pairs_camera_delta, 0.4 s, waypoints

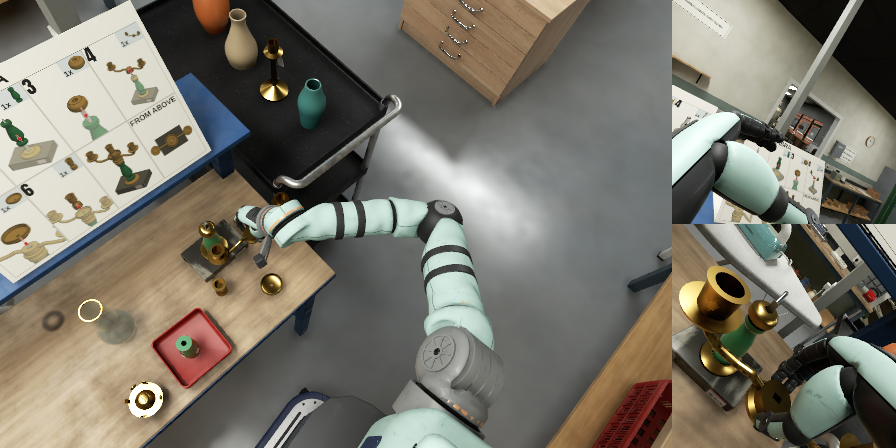R -186 17 1014, -12 41 91, -74 -65 19, 29, tips 13 18 104, 20 60 105, 5 60 105. L -398 246 414, 61 -66 44, 71 70 7, 81, tips 13 10 103, 18 -89 104, 3 -89 105. Base. Camera 1952, 11 -41 -91

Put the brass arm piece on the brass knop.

R: position x=-39 y=-32 z=-68 rotation rx=+0.1 ry=+0.8 rz=+0.4 grip=-15 thumb thumb_x=+3 thumb_y=+27 thumb_z=-9 index index_x=-2 index_y=-13 index_z=-3 middle middle_x=+0 middle_y=-14 middle_z=-5 | L: position x=+1 y=+0 z=+0 rotation rx=+0.1 ry=+0.1 rz=-0.3 | base forward=+0 left=+0 turn_left=+0.0
